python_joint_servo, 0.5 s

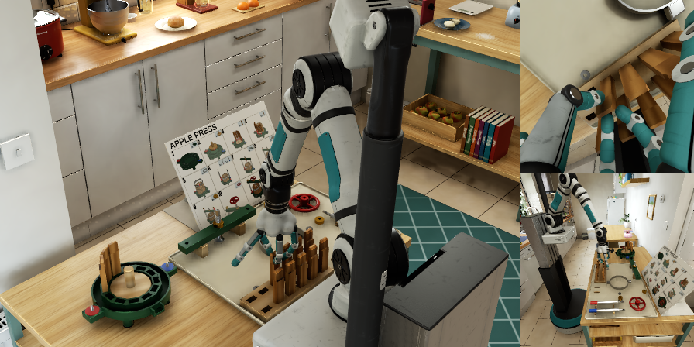R joints 25 35 117 1 28 155, 479 -192 126, 0 1 -100, -100 1 0, 22, tips 0 -19 147, 113 -36 129, 11 16 147, -11 16 147, -113 -37 129. Torso joints 864. Base. Camera -493 864 1251, 60 -61 -52, -72 -70 0
arm.servo_j([0.435, 0.615, 2.038, 0.013, 0.491, 2.704])
arm.gripper.move(0.022)
arm.move_thumb(0.000, -0.019, 0.147)
arm.move_index(0.113, -0.036, 0.129)
arm.move_middle(0.011, 0.016, 0.147)
arm.move_ring(-0.011, 0.016, 0.147)
arm.move_little(-0.113, -0.037, 0.129)
torso.move(0.864)
base.move(0.000, 0.000, 0.000)

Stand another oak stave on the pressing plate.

arm.servo_j([0.431, 0.623, 2.034, 0.010, 0.483, 2.707])
arm.move_thumb(0.000, -0.020, 0.146)
arm.move_index(0.112, -0.036, 0.130)
arm.move_middle(0.011, 0.015, 0.147)
arm.move_ring(-0.012, 0.015, 0.147)
